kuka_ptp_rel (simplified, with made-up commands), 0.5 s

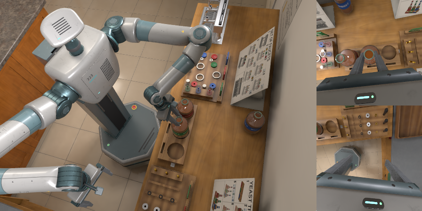R joints -10 122 12 124 118 -73 36, 427 -431 383, 0 0 -100, 0 -100 0, 128. L joints 93 18 -104 126 -115 91 -55, 517 47 199, 38 10 -92, 26 -97 0, 38. Torso joints 743. Base. Camera 819 -334 1345, -34 31 -89, 84 52 -14

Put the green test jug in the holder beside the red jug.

L: PTP_REL {A1 -0.76, A2 0.02, A3 -0.63, A4 -0.51, A5 -1.09, A6 -0.41, A7 -0.19}
L: GRIP(0.2)
